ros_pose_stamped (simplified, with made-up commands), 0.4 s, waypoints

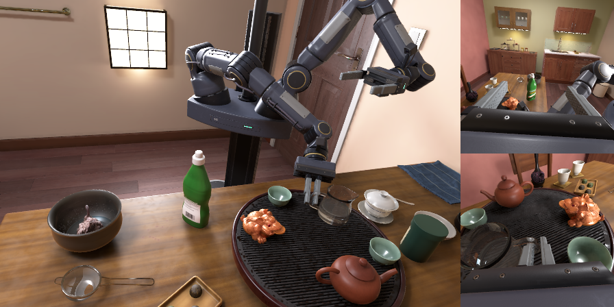R 541 335 92, 85 8 -52, 9 -100 0, 11. L 355 383 387, 61 -79 -7, -79 -61 -1, 110. Camera 1202 247 585, -83 -20 -51, -29 95 10
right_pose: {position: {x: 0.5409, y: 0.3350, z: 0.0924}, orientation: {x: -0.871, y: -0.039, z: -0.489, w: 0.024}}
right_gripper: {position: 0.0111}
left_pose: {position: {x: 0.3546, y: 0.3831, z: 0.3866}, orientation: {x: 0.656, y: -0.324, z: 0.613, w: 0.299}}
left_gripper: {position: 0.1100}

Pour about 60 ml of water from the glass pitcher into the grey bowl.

right_pose: {position: {x: 0.5409, y: 0.3351, z: 0.0923}, orientation: {x: -0.870, y: -0.038, z: -0.490, w: 0.026}}
right_gripper: {position: 0.0281}
left_pose: {position: {x: 0.3541, y: 0.3824, z: 0.3870}, orientation: {x: 0.656, y: -0.325, z: 0.613, w: 0.299}}
